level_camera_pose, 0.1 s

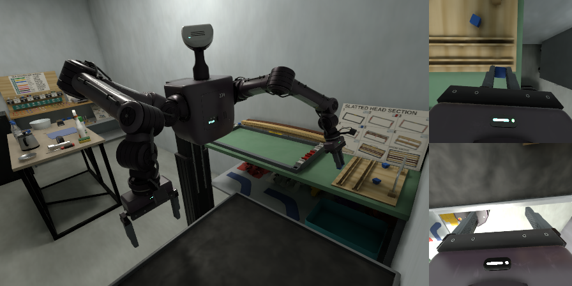R -183 400 408, 0 100 0, -73 0 -69, 110. L 548 544 874, 25 93 -28, -77 1 -64, 24. Base. Camera 1441, -4 40 91, 100 9 0
R454600352500600500427500431110 L637636469525593472423501436024 B500500500

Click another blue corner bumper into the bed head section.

L624636477525593472424501435000
